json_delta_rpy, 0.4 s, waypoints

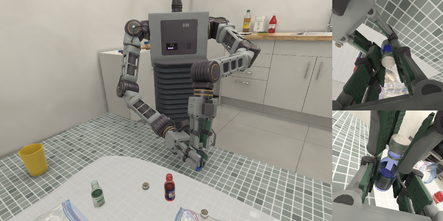R 774 -38 75, 87 48 -12, 49 -81 31, 30. L 749 -31 129, 34 -13 -93, -15 97 -20, 22. Camera 1274 -177 488, -91 7 -41, 9 100 -3

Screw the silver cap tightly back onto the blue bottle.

{"right": {"position": {"x": -1.5, "y": 0.8, "z": 0.2}, "rotation": {"roll": -0.1, "pitch": -0.2, "yaw": 0.1}, "grip": 0.18}, "left": {"position": {"x": 1.3, "y": 1.8, "z": 0.2}, "rotation": {"roll": 14.0, "pitch": -0.9, "yaw": -36.8}, "grip": 0.11}}
